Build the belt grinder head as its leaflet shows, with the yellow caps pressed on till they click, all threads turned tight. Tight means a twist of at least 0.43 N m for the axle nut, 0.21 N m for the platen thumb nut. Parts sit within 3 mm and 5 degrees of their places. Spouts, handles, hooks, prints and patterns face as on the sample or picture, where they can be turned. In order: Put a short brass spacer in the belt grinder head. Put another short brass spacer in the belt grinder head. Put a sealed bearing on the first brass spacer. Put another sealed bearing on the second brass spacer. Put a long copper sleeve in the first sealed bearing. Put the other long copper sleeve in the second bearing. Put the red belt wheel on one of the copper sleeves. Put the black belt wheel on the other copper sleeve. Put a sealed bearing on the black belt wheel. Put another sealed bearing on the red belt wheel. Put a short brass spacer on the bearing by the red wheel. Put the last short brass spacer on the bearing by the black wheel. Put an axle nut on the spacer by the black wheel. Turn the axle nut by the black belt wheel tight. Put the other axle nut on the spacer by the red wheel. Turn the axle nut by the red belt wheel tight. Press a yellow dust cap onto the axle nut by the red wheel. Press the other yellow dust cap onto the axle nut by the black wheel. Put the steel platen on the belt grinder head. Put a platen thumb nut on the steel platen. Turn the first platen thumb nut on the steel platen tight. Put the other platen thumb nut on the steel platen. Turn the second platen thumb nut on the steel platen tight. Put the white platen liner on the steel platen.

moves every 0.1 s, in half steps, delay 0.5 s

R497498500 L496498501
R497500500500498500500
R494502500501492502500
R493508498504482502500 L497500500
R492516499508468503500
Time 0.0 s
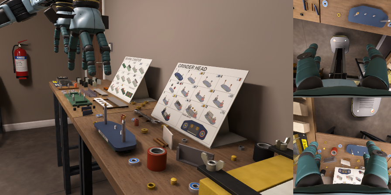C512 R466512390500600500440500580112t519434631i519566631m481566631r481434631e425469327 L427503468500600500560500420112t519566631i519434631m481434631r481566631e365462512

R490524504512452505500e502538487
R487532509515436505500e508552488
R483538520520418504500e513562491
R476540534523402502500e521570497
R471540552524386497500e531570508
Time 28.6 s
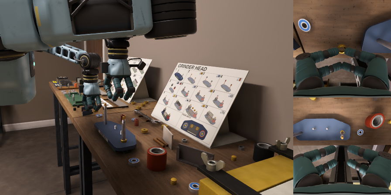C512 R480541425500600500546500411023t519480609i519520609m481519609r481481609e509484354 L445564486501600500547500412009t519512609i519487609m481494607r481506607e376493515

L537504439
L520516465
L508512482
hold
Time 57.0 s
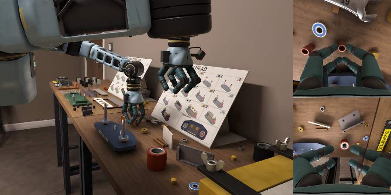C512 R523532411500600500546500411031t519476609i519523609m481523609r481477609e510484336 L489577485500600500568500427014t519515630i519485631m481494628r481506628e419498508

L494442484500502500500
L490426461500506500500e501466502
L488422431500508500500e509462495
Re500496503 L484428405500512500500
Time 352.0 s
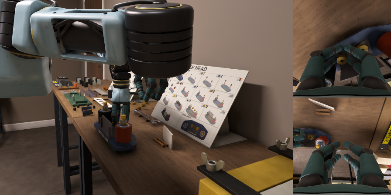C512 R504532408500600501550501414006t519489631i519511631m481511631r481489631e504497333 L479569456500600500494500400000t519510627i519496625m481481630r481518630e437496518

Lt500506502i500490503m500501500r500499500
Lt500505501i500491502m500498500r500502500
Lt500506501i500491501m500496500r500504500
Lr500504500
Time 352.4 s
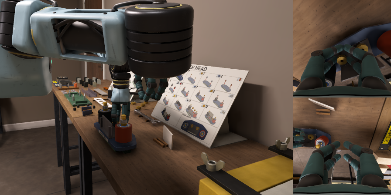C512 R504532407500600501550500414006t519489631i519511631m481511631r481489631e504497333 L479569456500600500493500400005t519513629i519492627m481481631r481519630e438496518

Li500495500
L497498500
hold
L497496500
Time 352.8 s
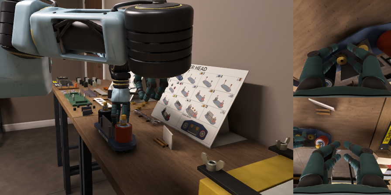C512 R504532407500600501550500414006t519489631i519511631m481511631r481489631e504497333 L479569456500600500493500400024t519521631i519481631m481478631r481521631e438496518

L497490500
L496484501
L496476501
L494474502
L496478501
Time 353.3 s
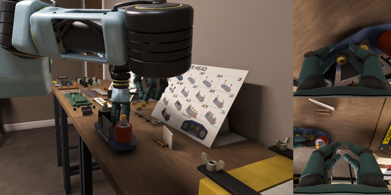C512 R504532408500600501550500414006t519489631i519511631m481511631r481489631e504497333 L479569456501600500493500400032t519524631i519476631m481476631r481524631e438496518

hold
hold
hold
hold
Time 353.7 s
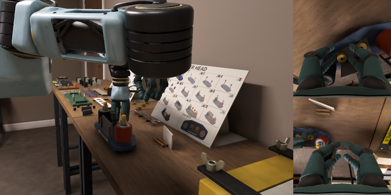C512 R504532408500600501550501414006t519489631i519511631m481511631r481489631e504497333 L479566456501600500493500400032t519524631i519476631m481476631r481524631e437494519

hold
L497500500500496500500t500494500i500505500m500505500r500495500
L496500501499490498500t500488500i500511500m500512500r500489500
L495500504497472497500i500511500r500489500
L497498508499454496500t500496499i500506499m500506499r500494499
L495498512501426492500t500485493i500523490m500522490r500477490
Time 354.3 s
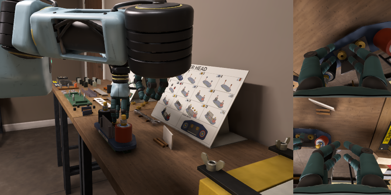C512 R504532408500600501550500414006t519489631i519511631m481511631r481489631e504497333 L479564456501600500493500400032t519524631i519476631m481476631r481524631e437494519

L492498515504406489500t500495498i500507497m500507497r500493497
L489498515505390488500t500484493i500522489m500522489r500478489
L486498515506384489500t500507503i500492503m500493503r500507503e500494500
L486496512508382491500t500503502i500497502m500498502r500502502e505498496
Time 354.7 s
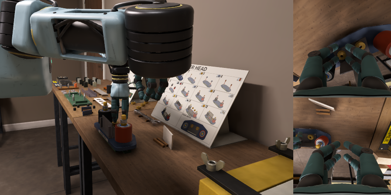C512 R504532407500600501550501414006t519489631i519511631m481511631r481489631e504497333 L478564457502600500505500400012t519513631i519485631m481486631r481514631e436494520

L485498510509388492500t500506502i500492503m500493503r500507503e511496491
L487508506509420495500t500497499i500503499m500503499r500497499e511504491
L493516501506462498500t500488495i500517492m500517492r500483492
L500516497505524496500t500481490i500527484m500527484r500473484
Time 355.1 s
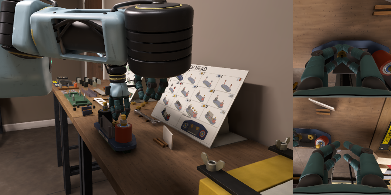C512 R504532408500600501550500414006t519489631i519511631m481511631r481489631e504497333 L477564459507600505558500419000t519506628i519494627m481494628r481506628e435494521

L506510492505576496500t500486493i500522488m500522487r500478487
L508504488506618492500t500506503i500493504m500493503r500507503
L508502485506640492500t500507503i500492504m500492503r500508503
L504502483506650489500i500492503m500492503r500508503
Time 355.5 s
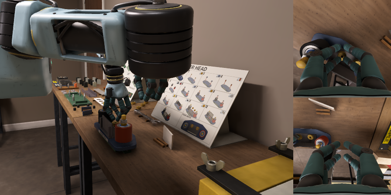C512 R504532407500600501550500414006t519489631i519511631m481511631r481489631e504497334 L476565461506599512590500456000t519507629i519494628m481493628r481507628e436494519

L501504483502654487500m500492503r500508503e471484525
L496504483501656486500i500498500m500492503e465480530
L491504484498658486500m500492504r500508504
L488504486495658485500m500491504r500508504
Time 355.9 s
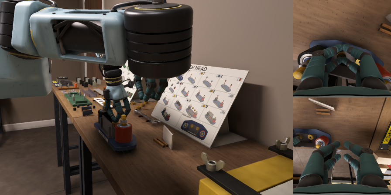C512 R504532407500600501550501414006t519489631i519511631m481511631r481489631e504497334 L477565459515598509556499417001t519509630i519492630m481494628r481507628e436493520

L487504488492658488500t500499500
L485504492489656491500m500490504r500509504
L485504495488648492500m500490505r500509505
L489498496489608494500i500501500m500490505r500510505
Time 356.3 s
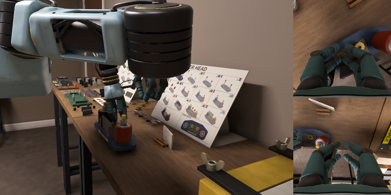C512 R504532407500600501550501414006t519489631i519511631m481511631r481489631e504496333 L478565455523597493473499404009t519513631i519488631m481492629r481508629e431490524

L493492498493554495500m500490505
L502492499499484498500m500490504r500510504
L506496500504428502500
L508498503507384505500m500500499r500500499
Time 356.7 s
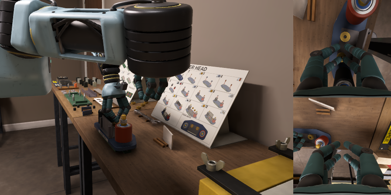C512 R504532407500600501550501414006t519489631i519511631m481511631r481489631e504496333 L475564453512596473409499458008t519512631i519488631m481491630r481509630e426490527

L511498506508362506500m500505497r500495497e524480482
L510498512507350508500m500506497r500494497
L510500515507346508500
L507500518504344510500m500503499
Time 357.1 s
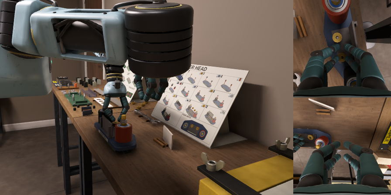C512 R504532408500600500550500414006t519489631i519511631m481511631r481489631e504497334 L475564453510595471406499465007t519512631i519489631m481482634r481517634e426490528

L503500519502344511500
L497500518499344511500e535514470
L492500518498346510500e529510475
L488500516495346510500
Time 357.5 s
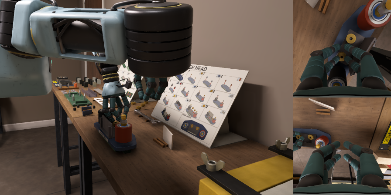C512 R504532408500600501550500414006t519489631i519511631m481511631r481489631e504496333 L477564455522597489459499409007t519512631i519489631m481487631r481513632e430487525

L485500516494354508500
L486502512495394507500
L492500507497440503500
hold
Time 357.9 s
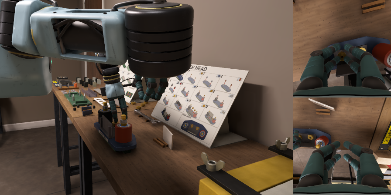C512 R504532408500600500550500414006t519489631i519511631m481511631r481489631e504497334 L478564459517598507544499410007t519512631i519489631m481488631r481512631e435489520

hold
hold
hold
L497508500
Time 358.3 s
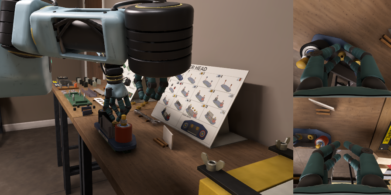C512 R504532408500600501550500414006t519489631i519511631m481511631r481489631e504496333 L476564461506599512590500456007t519512631i519489631m481488631r481512631e436492519

L497516500502506499500
L502516496503540497500
L506510492505582496500
L508508488508620493500
L508508485508640491500r500499500e491484508
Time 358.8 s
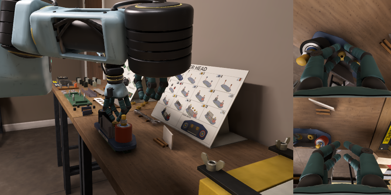C512 R504532407500600501550500414006t519489631i519511631m481511631r481489631e504496333 L476564461506599512591500459007t519512631i519489631m481488631r481512631e437492519

L507508483505650488500m500500501e482480516
L504506483502654487500
L500506482501656486500m500499502
L497506481497656484500
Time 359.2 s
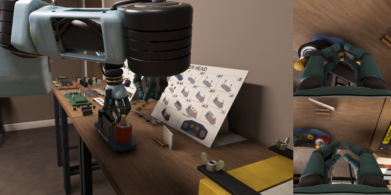C512 R504532407500600501550500414006t519489631i519511631m481511631r481489631e504496333 L476565460510599511577499437007t519512631i519489631m481489630r481512631e436491519

L493506482493656485500r500498499
L491506484490656488500m500498503r500497499
L488506486488656489500
L487504488486648491500m500497503
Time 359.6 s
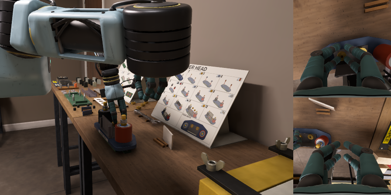C512 R504532408500600501550500414006t519489631i519511631m481511631r481489631e504496334 L477565457521598501506500400007t519512631i519489631m481490630r481513631e433488522

L489498491489608494500
L493492492492554497500m500496503r500496499
L500492494497484500500e500490497
L506494498503426503500m500496502
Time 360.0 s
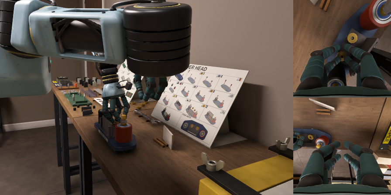C512 R504532408500600500550500414006t519489631i519511631m481511631r481489631e504496334 L476565454518596480427499432007t519512631i519489631m481490630r481513631e427487527

L508498503507384505500m500499500r500501500
L509498508508362506500m500501498
L510500512508352506500m500502498
L510500515507346508500
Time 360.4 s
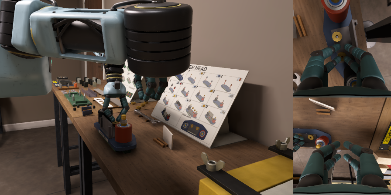C512 R504532408500600500550500414006t519489631i519511631m481511631r481489631e504497333 L475564453507595469402500479007t519512631i519489631m481489632r481511631e426489528

L506500516504344510500
L502500517501344510500e538506470
L497500518499344511500e536508469
L493500519498344510500
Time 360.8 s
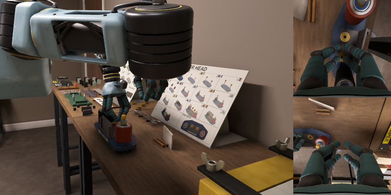C512 R504532407500600501550500414006t519489631i519511631m481511631r481489631e504497334 L476564454519596481432499427007t519512631i519489631m481487632r481511631e429485525

L489502518495346510500
L485504516494354508500
L488510510495394507500
L491516505497446503500
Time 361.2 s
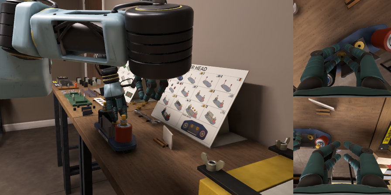C512 R504532408500600501550500414006t519489631i519511631m481511631r481489631e504497334 L478564457521598502513499401007t519512631i519489631m481489631r481511631e435486521

L500514497502518499500
L505510493505576496500
L508508488508618493500e497486503
L508508485508640491500r500501501e491480508
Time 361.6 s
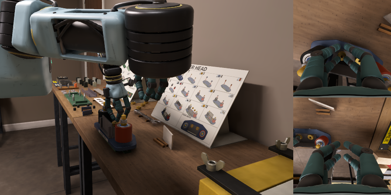C512 R504532407500600501550500414006t519489631i519511631m481511631r481489631e504497333 L476564460509599512583499444007t519512631i519489631m481489631r481511631e437490519

L506508482505652488500e482478516
L501508480504656486500m500500501
L497508481501658486500
L494508481498658486500
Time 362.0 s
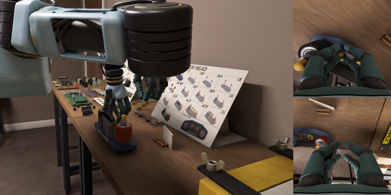C512 R504532408500600501550500414006t519489631i519511631m481511631r481489631e504497333 L476565460510599511578500437007t519512631i519489631m481489630r481511630e437489519

L490508482494658487500
L487508485490656488500m500500502r500502502
L485508489488656489500
L485508492486648491500
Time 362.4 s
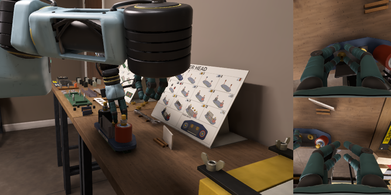C512 R504532407500600501550501414006t519489631i519511631m481511631r481489631e504496334 L478565457521598501506500400007t519512631i519489631m481488630r481510630e434486522

L488508492489610494500r500503501
hold
hold
L496510495496510498500
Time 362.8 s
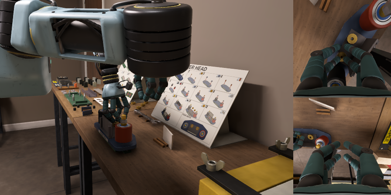C512 R504532408500600501550500414006t519489631i519511631m481511631r481489631e504497334 L476565454518596480427499431007t519512631i519489631m481489631r481511631e428485526

hold
Lm500498501
L498510494
L498506494m500497501
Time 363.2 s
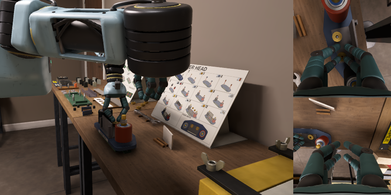C512 R504532408500600500550500414006t519489631i519511631m481511631r481489631e504496334 L475564453506595469402500481007t519512631i519489631m481490631r481512631e427487527

L498498494m500497502
L500494494500478500500e498488501
L505494496503440500500
L508496501505400503500r500500501
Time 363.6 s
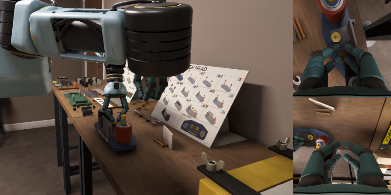C512 R504532408500600500550500414006t519489631i519511631m481511631r481489631e504496333 L474564453505595469401500483007t519512631i519489631m481490631r481511631e426488527

L511498506507370505500m500500499r500499499
L509500511507354508500e527482476
L509500513507348508500m500501498e536488469
L509500516505346509500m500501499r500499500e541494465
L504500517504344510500
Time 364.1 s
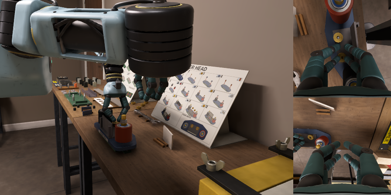C512 R504532407500600501550500414006t519489631i519511631m481511631r481489631e504496333 L475564453512595473409500458007t519512631i519489631m481487633r481513632e427485527

L500500518501344510500
L496500520499344511500
L490500519495346510500e521514482
L486502517492346509500e514514488
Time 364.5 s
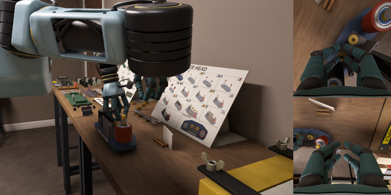C512 R504532408500600500550500414006t519489631i519511631m481511631r481489631e504497334 L477564455523597492469499405007t519512631i519489631m481488631r481512631e432483523

L485506513495372507500
L488514508497418505500
L496516501500482500500
L503510495503548497500
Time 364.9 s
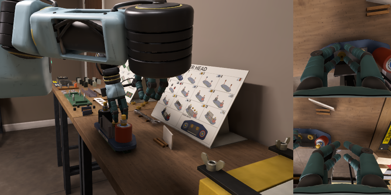C512 R504532407500600501550500414006t519489631i519511631m481511631r481489631e504497334 L477564459515598509553500415007t519512631i519489631m481488631r481511631e436485519

L508510491506598495500
L508508485506632492500r500501500
L507508483506648489500e486486512
L503508482505654488500m500501501e479484518
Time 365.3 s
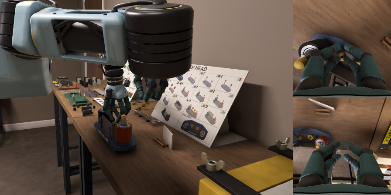C512 R504532407500600501550500414006t519489631i519511631m481511631r481489631e504497334 L476565460506599512589500455007t519512631i519489631m481488631r481511631e438487518

L499508480501656486500r500501501e471486525
L494508481498658486500r500501501e467492526
L493508482495658485500
L488508484493658485500
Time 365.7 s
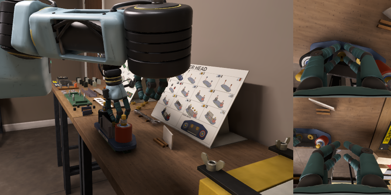C512 R504532408500600501550500414006t519489631i519511631m481511631r481489631e504497334 L477565459516598508547499412007t519512631i519489631m481488630r481511630e437485519

L485508486490658488500
L485508489486656491500r500502501
L485504492488630492500m500501502
L489496494490584495500
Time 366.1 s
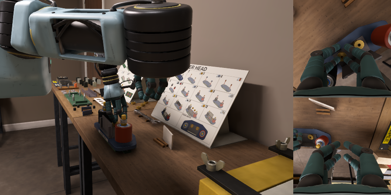C512 R504532408500600501550500414006t519489631i519511631m481511631r481489631e504497334 L477565455522597491463499407007t519512631i519489631m481488630r481511631e432483523

L496492495495520497500m500500502r500501502
L502494496500456500500r500501501
L507496499504404502500r500499500e506474492
L510498505507372505500m500499499
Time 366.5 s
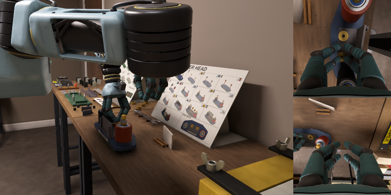C512 R504532408500600501550500414006t519489631i519511631m481511631r481489631e504497334 L475565453510595472406499466007t519512631i519489631m481489631r481511631e427484526

L511500509508354506500r500499499
L510500512508348509500
L509500516505344509500e541496465
L504500517504344510500e539500466
